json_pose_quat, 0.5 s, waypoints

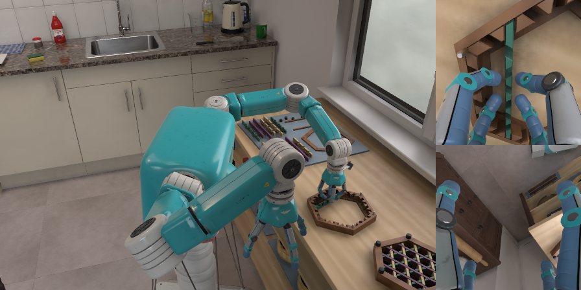R 303 -445 344, 0 0 -100, 83 56 0, 126, tips 0 -73 123, 72 0 123, 0 72 123, -72 0 123. L 507 141 30, 0 0 -100, 100 -1 0, 27, tips 0 20 123, 20 0 123, 0 -20 123, -20 0 123. Base. Camera 292 -1094 974, -14 85 -51, 99 15 -3
{"right": {"position": [0.303, -0.445, 0.344], "rotation": [0.001, -0.467, -0.884, 0.001], "gripper": 0.126, "thumb": [0.000, -0.073, 0.123], "index": [0.072, 0.000, 0.123], "middle": [0.000, 0.072, 0.123], "ring": [-0.072, 0.000, 0.123]}, "left": {"position": [0.507, 0.141, 0.030], "rotation": [0.003, -0.711, -0.704, 0.000], "gripper": 0.027, "thumb": [0.000, 0.020, 0.123], "index": [0.020, 0.000, 0.123], "middle": [0.000, -0.020, 0.123], "ring": [-0.020, 0.000, 0.123]}, "base": [0.000, 0.000, 0.000]}

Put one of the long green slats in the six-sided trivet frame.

{"left": {"position": [0.476, 0.185, 0.075], "rotation": [0.003, -0.766, -0.642, 0.000], "gripper": 0.026, "thumb": [0.000, 0.020, 0.122]}}
